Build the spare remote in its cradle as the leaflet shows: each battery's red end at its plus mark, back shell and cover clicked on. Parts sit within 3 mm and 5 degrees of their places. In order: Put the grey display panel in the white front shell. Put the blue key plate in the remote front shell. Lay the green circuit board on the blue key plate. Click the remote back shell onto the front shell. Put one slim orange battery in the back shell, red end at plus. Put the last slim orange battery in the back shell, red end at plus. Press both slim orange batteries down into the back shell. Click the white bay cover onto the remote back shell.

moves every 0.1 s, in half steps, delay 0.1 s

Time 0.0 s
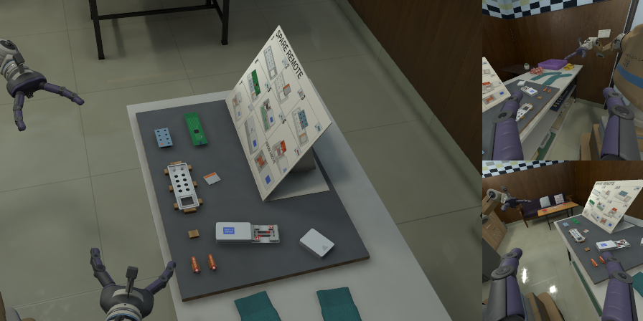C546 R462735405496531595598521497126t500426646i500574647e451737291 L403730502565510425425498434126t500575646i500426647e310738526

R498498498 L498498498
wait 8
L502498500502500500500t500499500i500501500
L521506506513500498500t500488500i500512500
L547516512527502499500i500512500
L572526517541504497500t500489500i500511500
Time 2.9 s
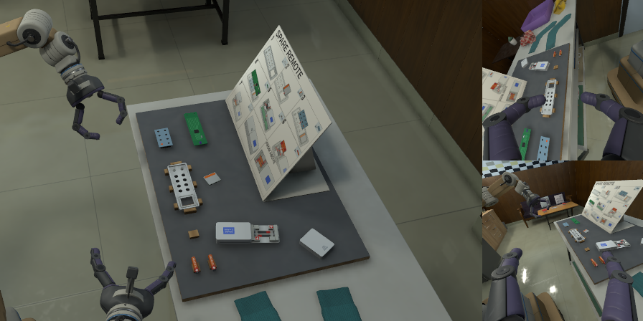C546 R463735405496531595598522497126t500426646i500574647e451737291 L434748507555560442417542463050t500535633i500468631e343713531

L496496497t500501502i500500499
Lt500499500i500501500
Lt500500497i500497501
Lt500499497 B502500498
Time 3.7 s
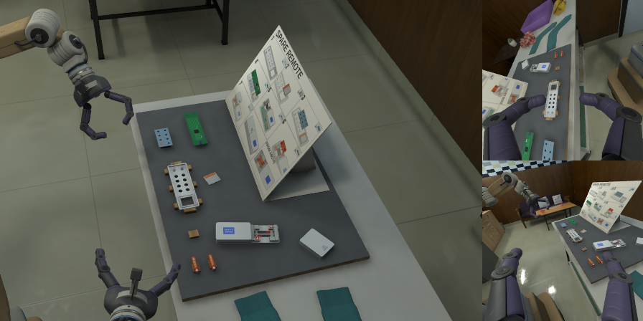C546 R466735404499531595598521494126t500426646i500574647e452737291 L441747507554560441416542465048t500533630i500468631e349713533

B537495468
B541494464
B545493461
B546493460
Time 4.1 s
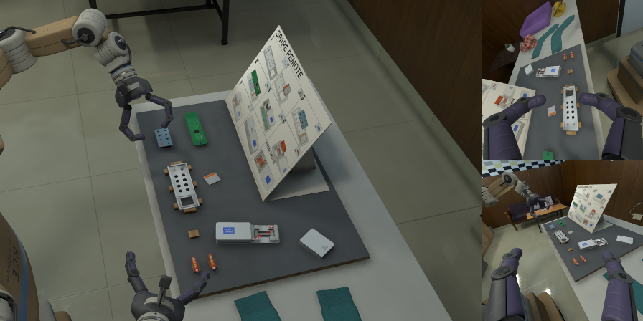C546 R481735401508531595597522485126t500426646i500574647e455737289 L466748505548560436413541474048t500533630i500468631e374713540

B547493460
B544493462
B540494465
B534495471
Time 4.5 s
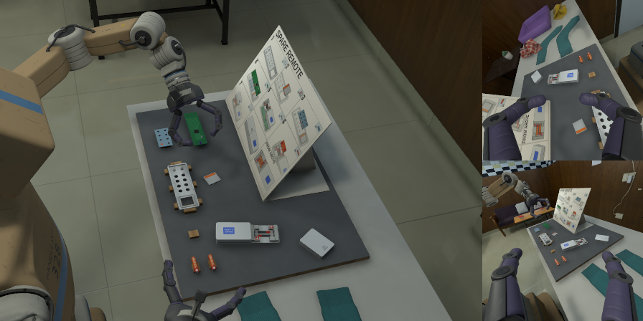C546 R499735395519531593594522474126t500426646i500574647e460737286 L495748500540560431410541484048t500533630i500468631e408713545

B528496476
B521497482
B512498490
hold
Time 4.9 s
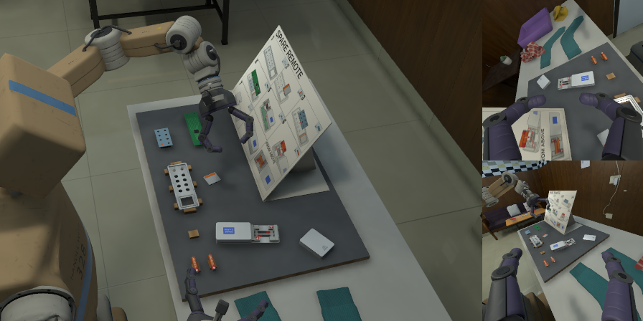C546 R508735390524531592592522468126t500426646i500574647e463737284 L511748495536560428410541490048t500533630i500468631e430713546

hold
hold
hold
hold
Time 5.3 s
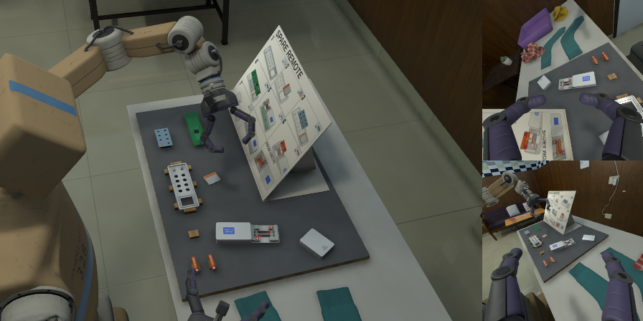C546 R508735390525531592592521468126t500426646i500574647e463737284 L511747495536560428410542490048t500533630i500468631e432713546

hold
hold
L491510506515508497500
L485524514529516495500
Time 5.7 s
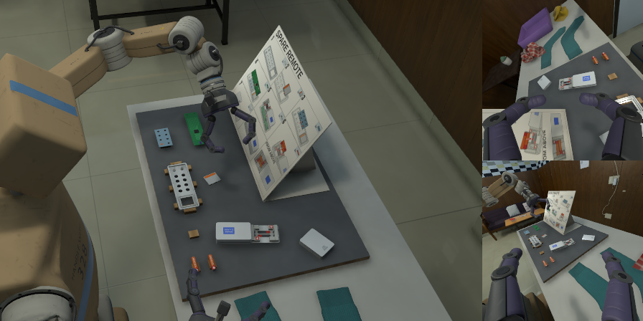C546 R508735390525531592592521468126t500426646i500574647e463737284 L511748495535560429410542490048t500533630i500468631e432713546

L482536519542524493500e516460489
L478546522550530493500e514448490
L475550526554534493500e517448483
L475550526553536497500e524452478
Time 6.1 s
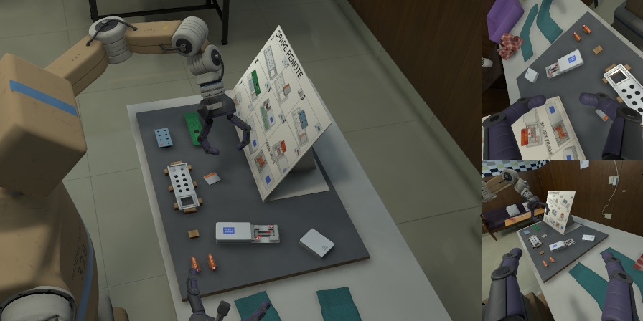C546 R508735390525531592592521468126t500426646i500574647e463737284 L508757500527578444413545521048t500533630i500468631e434706544

L475552526553540501500e532454471
L477552526550540503500e537462466
L477554524550542505500e542464459
L475556524547542508500e545472455
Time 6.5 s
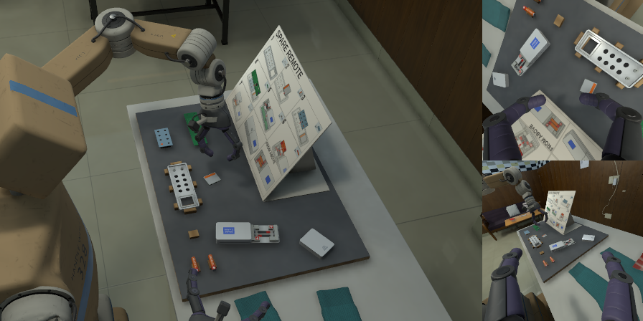C546 R508735390525531592592521468126t500426646i500574647e463737284 L503769507514594470425530559048t500533630i500468631e439698540

L478556522541540511500
L480554521534536512500
L485548516525526509500
L490536508517516505500
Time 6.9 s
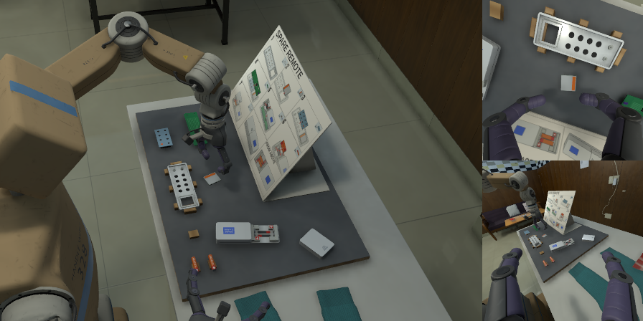C546 R508735390525531592592522468126t500426646i500574647e463737284 L498781512502600495443505582048t500533630i500468631e447695532

L493520503
hold
L496498499500500500500
hold
hold
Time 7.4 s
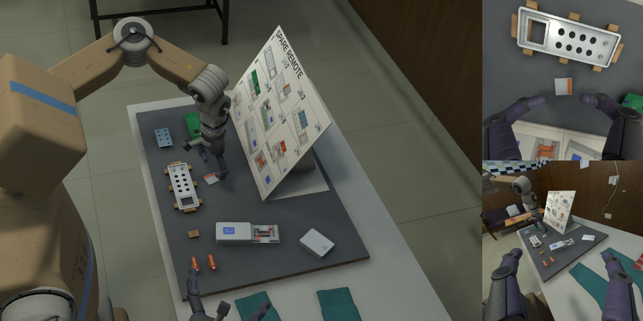C546 R508735390525531592592521468126t500426646i500574647e463737284 L498785513500600500447500585048t500533630i500468631e450696529

hold
L498498502
L498500502
L499516504
L499532506500498500500
L499542506
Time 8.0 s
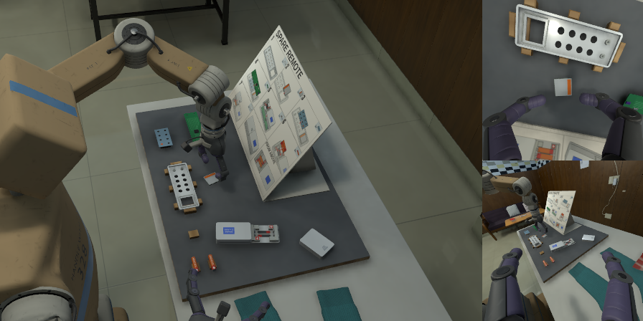C546 R508735390525531592592521468126t500426646i500574647e463737284 L498787513500600500447500585048t500533630i500468631e450697529

L499538504
L498530500
L498522500
L498512502
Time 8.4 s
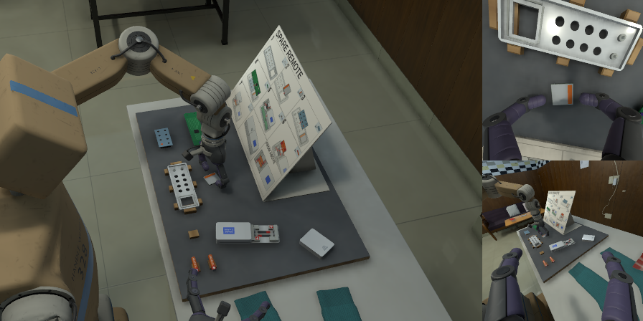C546 R508735390525531592592522468126t500426646i500574647e463737284 L498795513500600500447500585048t500533630i500468631e451702529

hold
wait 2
L496500499
L496504499
L498506500
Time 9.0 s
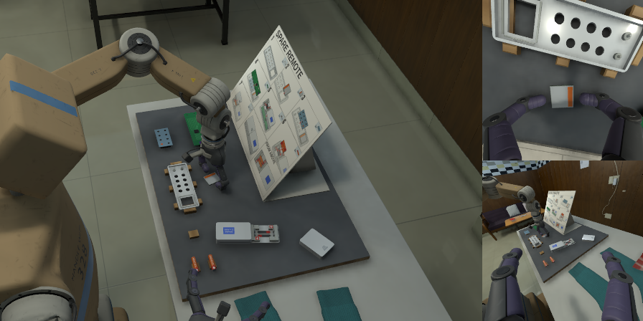C546 R508735390525531592592522468126t500426646i500574647e463737284 L498797513500600500447500585048t500533630i500468630e452703529

L498496502
L498496502
hold
hold
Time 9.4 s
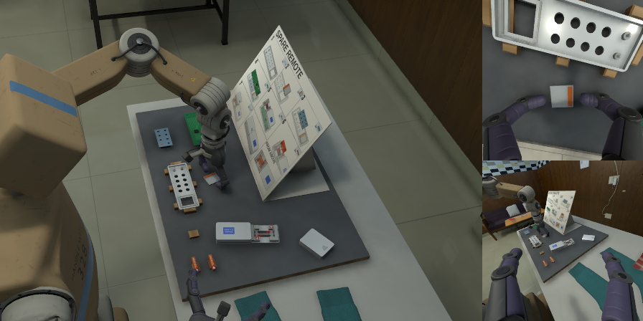C546 R508735390525531592592522468126t500426646i500574647e463737284 L498796514500600500447500585048t500533630i500468630e452703529

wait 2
Lt500496500i500505500
hold
Li500505500
Lt500493500i500505500
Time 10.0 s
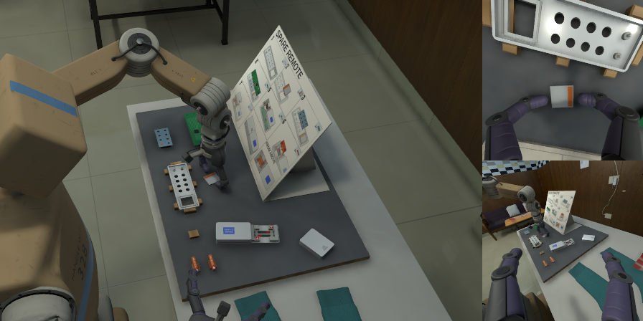C546 R508735390525531592592522468126t500426646i500574647e463737284 L498796513500600500447500585041t500529630i500471631e452703529

Li500505500
Li500505500
Lt500498500i500505500
Lt500499500i500505500
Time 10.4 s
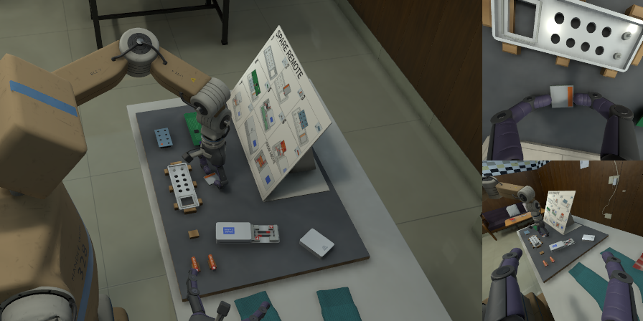C546 R508735390525531592592522468126t500426646i500574647e463737284 L498796513500600500447500585030t500523630i500477631e452703529

Lt500503500i500501500
L498500500t500500499i500503499
Lt500499498i500504498
L498502500
Lt500496499i500505498
Li500505499
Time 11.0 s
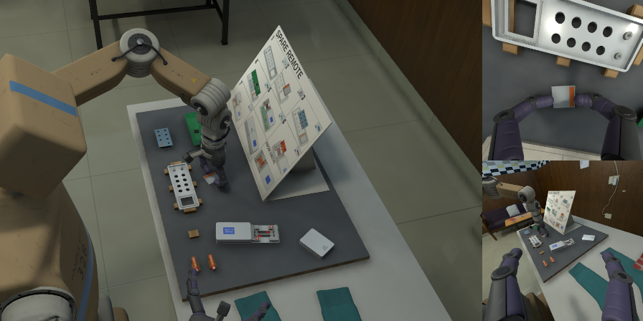C546 R508735390525531592592522468126t500426646i500574647e463737284 L498797513500600500447500585028t500524629i500480630e452704529

L496500501
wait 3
L498494502
L496484499
L494462497500502500500
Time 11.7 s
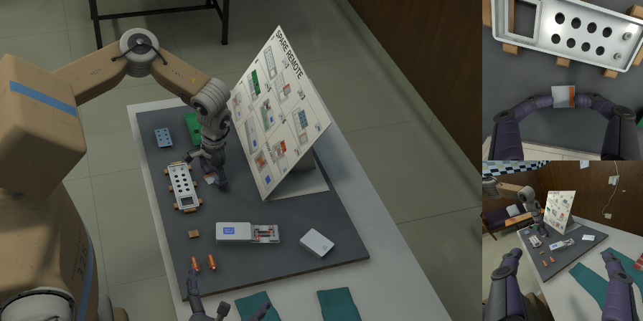C546 R508735390525531592592522468126t500426646i500574647e463737284 L498796513500600500447500585028t500524630i500479630e452703529

L488442488500504500500
L467434457500514500500e485452503
L446442429500526500500e487444496
L434470415500532500500
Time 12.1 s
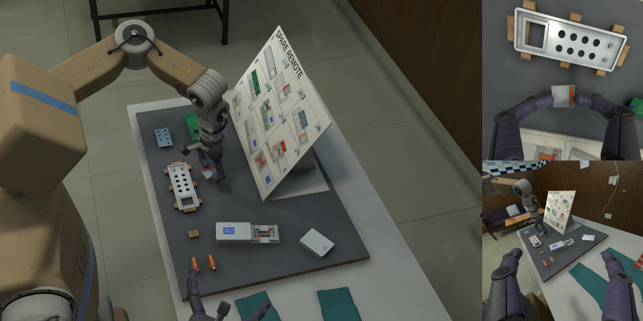C546 R508735390525531592592522468126t500426646i500574647e463737284 L495787510500600500451500587028t500524630i500479631e449697530

L435504419500530502500
L454522441498522502500
L470526462498514502500
L486516485
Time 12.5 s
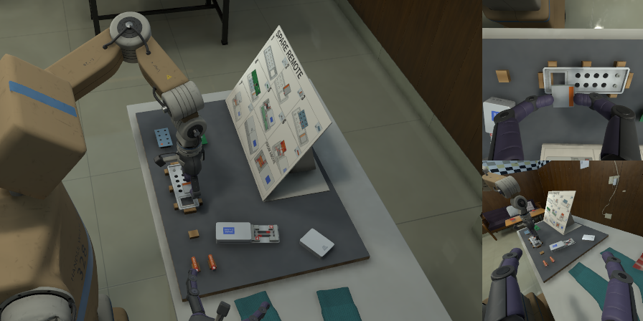C546 R508735390525531592592522468126t500426646i500574647e463737284 L484785494501600501469500595028t500524630i500479631e449693529

hold
hold
L496498501
hold
hold
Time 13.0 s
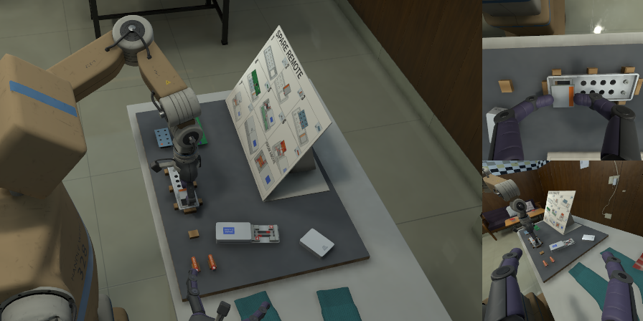C546 R508735390525531592592521468126t500426646i500574647e463737284 L482787492500600500471500596028t500524630i500479631e450695528

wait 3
L498498502
L497500504
hold
L498498502
hold
L498500500
L500510500500502498500
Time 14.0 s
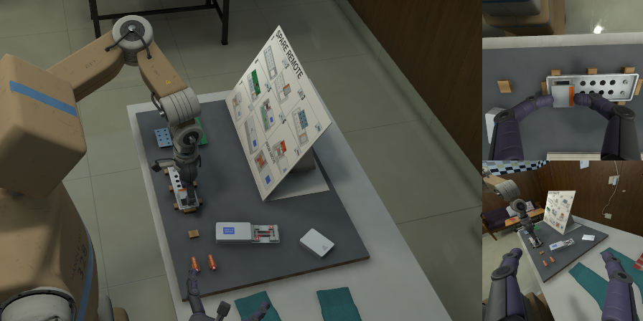C546 R508735390525531592592522468126t500426646i500574647e463737284 L482788492500600500471500596028t500524630i500479631e450695529

L502522498498502498500
L500524498
L498520500
hold
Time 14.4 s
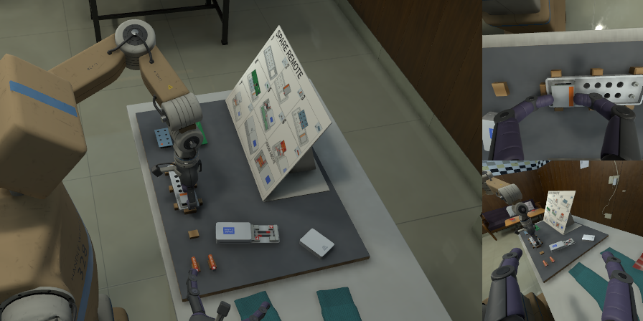C546 R508735390525531592592522468126t500426646i500574647e463737284 L483792492501600499472501596028t500524630i500479631e451697528

hold
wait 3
Lt500499500i500503499
Lt500501500i500501500
Lt500502500i500498500
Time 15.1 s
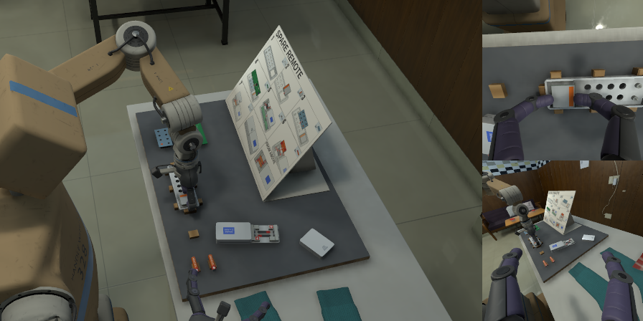C546 R508735390525531592592522468126t500426646i500574647e463737284 L483793492501600499472501596028t500524630i500479631e451698529

Lt500504500i500495500
Lt500509501i500488500
Lt500507500
hold
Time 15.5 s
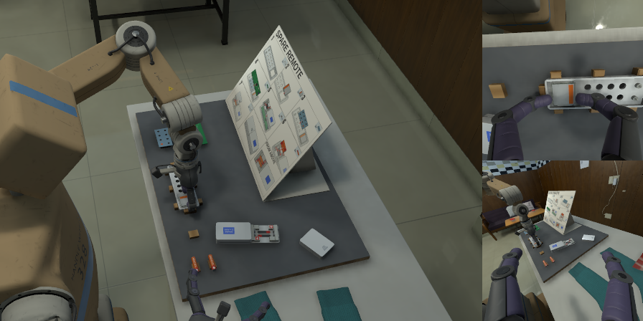C546 R508735390525531592592522468126t500426646i500574647e463737284 L483793492501600499472501596036t500528630i500475631e451698529

hold
hold
hold
L494468509500508500500t500500501i500500501
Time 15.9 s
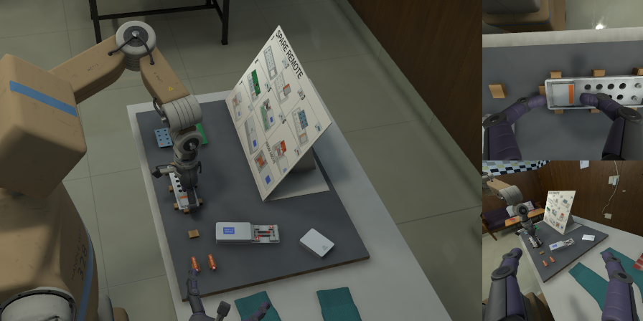C546 R508735390525531592592522468126t500426646i500574647e463737284 L483793492501600499472501596048t500533630i500468631e451698529

L490438523500518500500
L481432549500538498500e454452528
L470444574502556500500
L468462586502564500500
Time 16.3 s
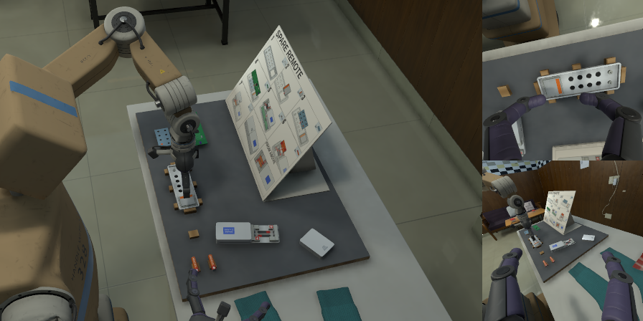C546 R508735390525531592592522468126t500426646i500574647e463737284 L480782499502600499492501600049t500533631i500468632e445692532

L468478590502568502500
L466488589502570502500
L466494587502568500500
L466498589502568500500
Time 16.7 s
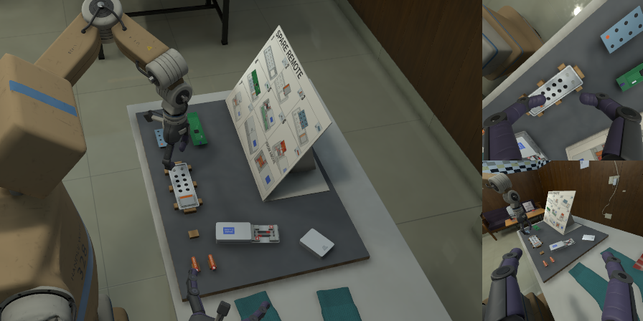C546 R508735390525531592592522468126t500426646i500574647e463737284 L473778517500600499540501592048t500533631i500468632e431689542

L466500587502568500500e449504523
L468504588502570500500e452504520
L469508584502568498500
L470512578502562500500
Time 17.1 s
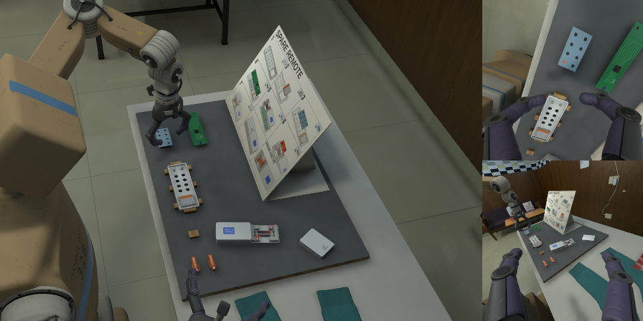C546 R508735390525531592592521468126t500426646i500574647e463737284 L467779536500600499578500562048t500533631i500468632e419691548

L473514572504556501500
L478518553504544501500
L486518534502528500500
L493510515502512500500
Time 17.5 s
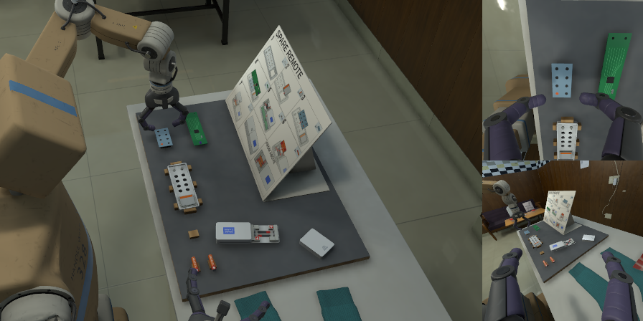C546 R508735390525531592592521468126t500426646i500574647e463737284 L462783549500600500595500531048t500533631i500468632e412694551

L497502504
hold
L498498498500500498500
hold
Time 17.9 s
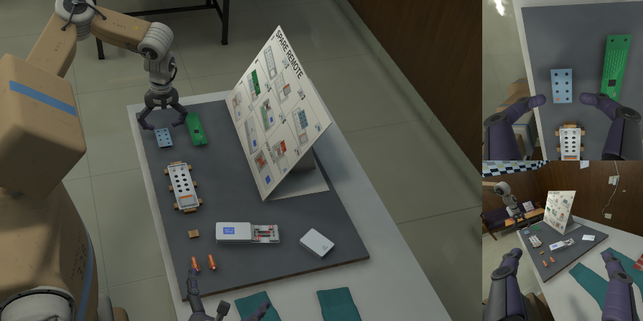C546 R508735390525531592592521468126t500426646i500574647e463737284 L462784550500600500596500528048t500533631i500468632e412695551

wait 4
L498496498
L499496496
hold
hold
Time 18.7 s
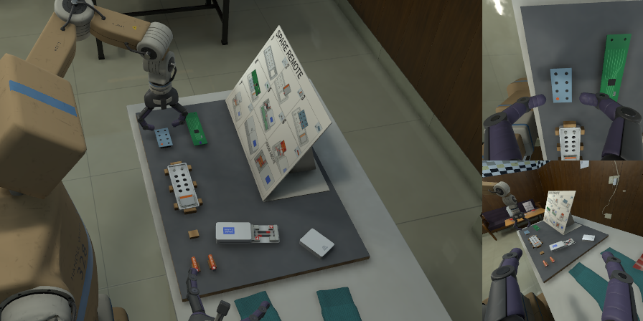C546 R508735390525531592592521468126t500426646i500574647e463737284 L462784550500600500596500528048t500533631i500468632e411695551

hold
L496516497
L496534497500500502500
L496540499e511530504
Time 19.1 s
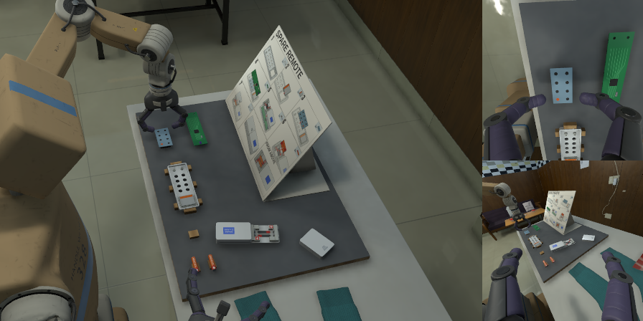C546 R508735390525531592592521468126t500426646i500574647e463737284 L462786549500600500596500528048t500533631i500468632e412696551

L498538500
L498532500
L498520498
L498510498
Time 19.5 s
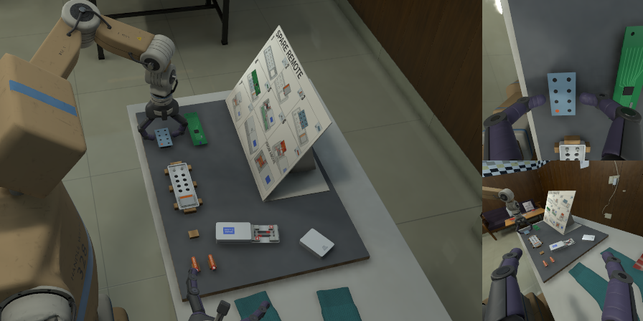C546 R508735390525531592592521468126t500426646i500574647e463737284 L462794549499600500596501528048t500533631i500468632e414701552

hold
hold
hold
Lt500496499i500504499
hold
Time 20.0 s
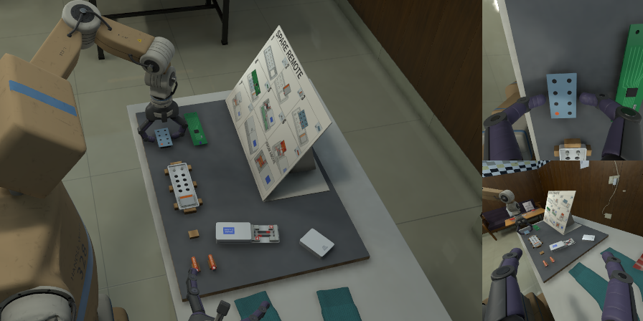C546 R508735390525531592592521468126t500426646i500574647e463737284 L462795549499600500596501528048t500533631i500468632e414701552

Li500504499
Lt500493500i500505500
Li500505500
Li500505500
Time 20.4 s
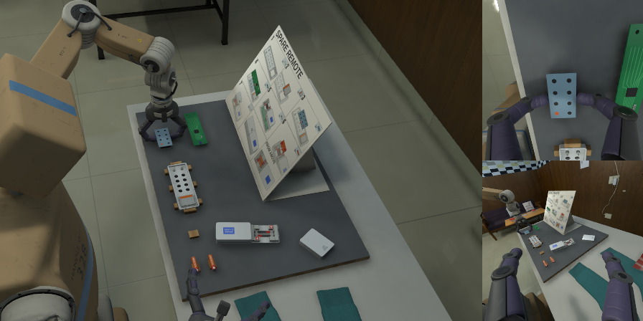C546 R508735390525531592592521468126t500426646i500574647e463737284 L462795549499600500596501528037t500527630i500473631e414701552

Lt500500499i500503498
Li500504498
hold
Lt500498499
hold
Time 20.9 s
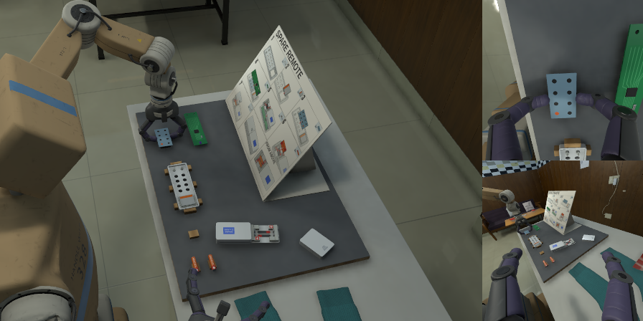C546 R508735390525531592592521468126t500426646i500574647e463737284 L462795549499600500596501528037t500527630i500474630e414701552

hold
L499470496
L502444486498500500500
L514432458496500497500
L523438429496500499500
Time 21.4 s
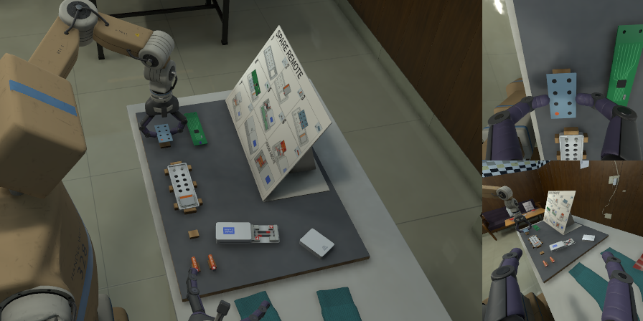C546 R508735390525531592592521468126t500426646i500574647e463737284 L462788547500600499596500528037t500527630i500474630e413699552

L531458408496500499500
L535480397494500499500
L538498393492500499500
L535508395492500499500
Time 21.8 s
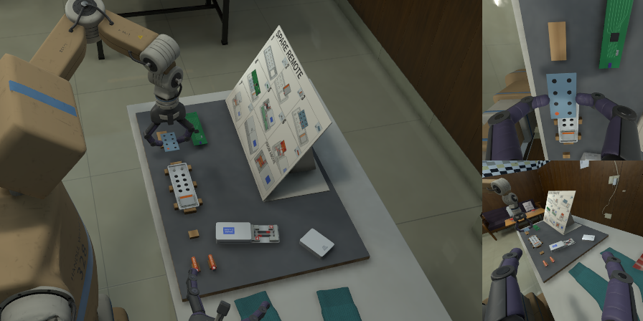C546 R508735390525531592592522468126t500426646i500574647e463737284 L469781528501600497596500528037t500527630i500474630e419695549

L531518404492500499500
L526522421492500497500
L517524448
L508522469
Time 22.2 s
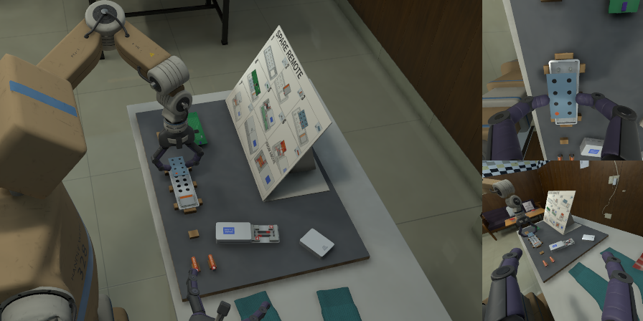C546 R508735390525531592592521468126t500426646i500574647e463737284 L476785510503600492596500528037t500527630i500474630e432696544

L502512488498500500500
hold
hold
hold
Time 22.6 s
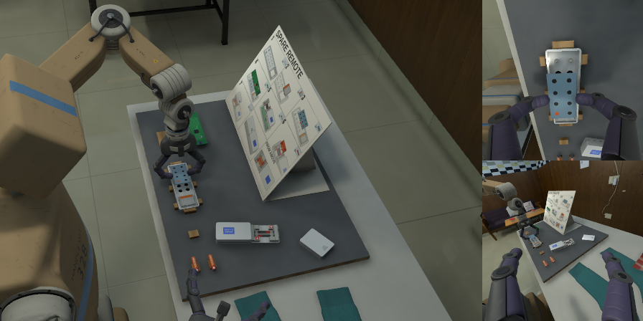C546 R508735390525531592592521468126t500426646i500574647e463737284 L477788507502600492596500528037t500527630i500474630e435697542

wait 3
L498500502
hold
L498498502
hold
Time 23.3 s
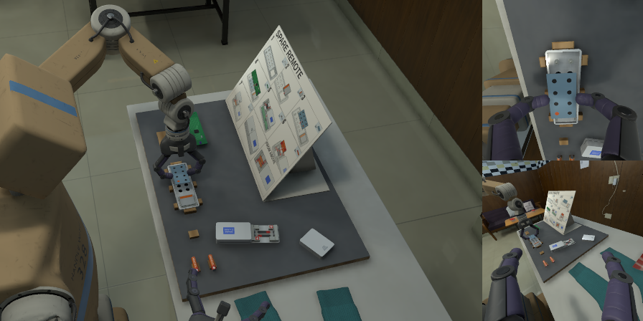C546 R508735390525531592592522468126t500426646i500574647e463737284 L477788508503600491596500528037t500527630i500474630e434698542

hold
L502510500502500498500
L506522499e516504491
L504524499502500498500e516508491
L500518498
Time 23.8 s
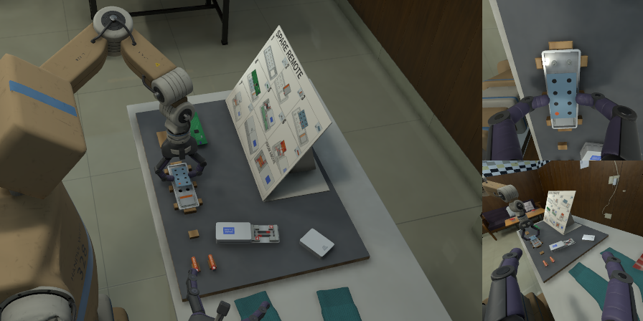C546 R508735390525531592592521468126t500426646i500574647e463737284 L478791507503600493596499528037t500527630i500474630e436698542

hold
L498502500
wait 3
Lt500499500i500502500
Lt500499500i500501500
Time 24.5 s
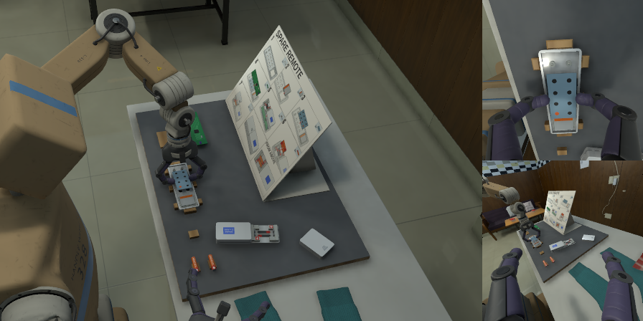C546 R508735390525531592592521468126t500426646i500574647e463737284 L478793507503600493596499528037t500527630i500474630e437699541

Lt500502500i500498500
Lt500505500i500496500
Lt500506500i500494500
hold
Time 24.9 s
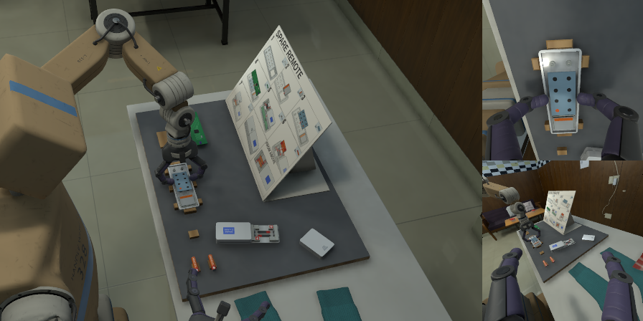C546 R508735390525531592592521468126t500426646i500574647e463737284 L478793507503600493596499528042t500530630i500471631e437699541

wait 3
Li500500501
hold
hold
L498466510
L500436524
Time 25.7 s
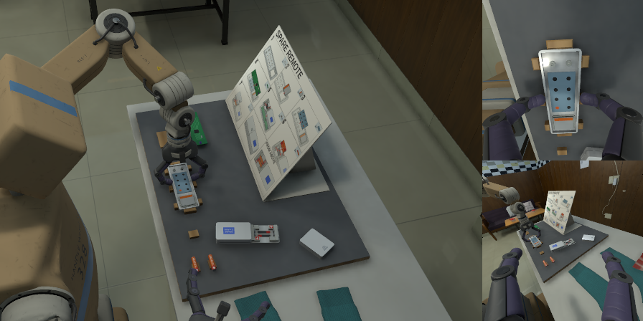C546 R508735390525531592592521468126t500426646i500574647e463737284 L478793507503600493596499528049t500533630i500467632e437699541

L504428558502500500500
L510440591504500503500
L514460616506500503500
L514482624506500503500e494492501
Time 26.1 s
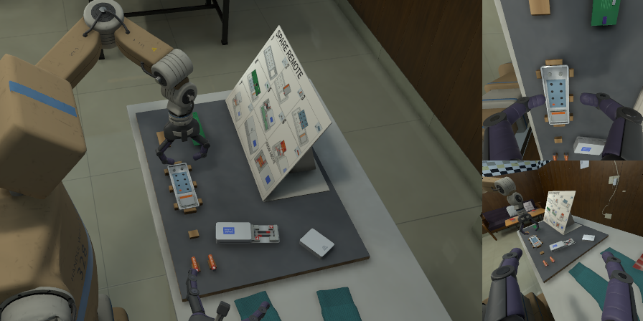C546 R508735390525531592592521468126t500426646i500574647e463737284 L479781518503600494596499528049t500533630i500467632e430694544

L513496628508500503500e507496495
L512504624508500501500e520504491
L512514616508500501500e529510487
L510520601
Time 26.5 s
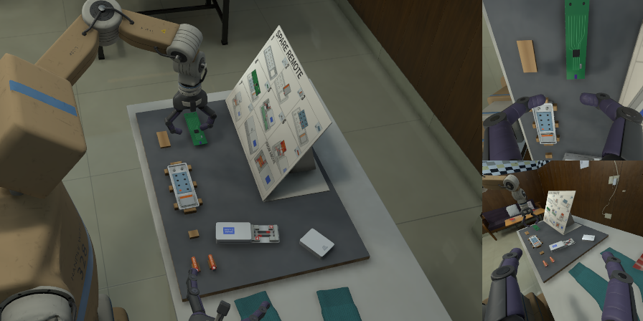C546 R508735390525531592592522468126t500426646i500574647e463737284 L482779545501600497596500528049t500533630i500467632e430693544

L507522572506500501500
L504522545
L500516520
hold
